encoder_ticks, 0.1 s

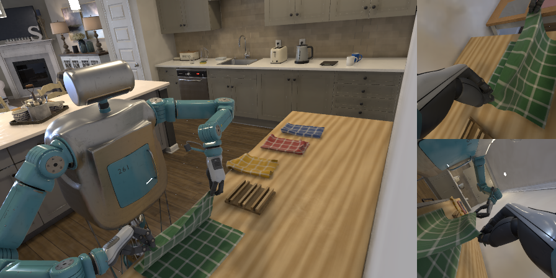R joints 6 52 -7 113 127 -59 -92, 388 -185 1022, 33 65 -68, -10 74 66, 0, tips 14 38 125, 20 47 125, 4 48 125. L joints 85 46 -83 121 71 -71 46, 416 113 1022, -23 2 -97, -82 53 21, 0, tips 15 -42 124, 22 -51 126, 4 -49 126. Torso joints 355. Base. Camera 913 -517 1616, -56 71 -43, 81 57 -11
2114,2641,1965,3329,3489,1381,996,0,14,38,125,20,47,125,4,48,125,3017,2570,1107,3423,2853,1236,2574,0,15,-42,124,22,-51,126,4,-49,126,355,0,0,2048

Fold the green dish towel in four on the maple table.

2185,2622,1897,3260,3449,1371,1029,0,18,62,116,19,33,118,4,41,122,2987,2547,1090,3372,2799,1259,2581,0,17,-63,115,19,-34,118,5,-41,121,355,0,0,2048
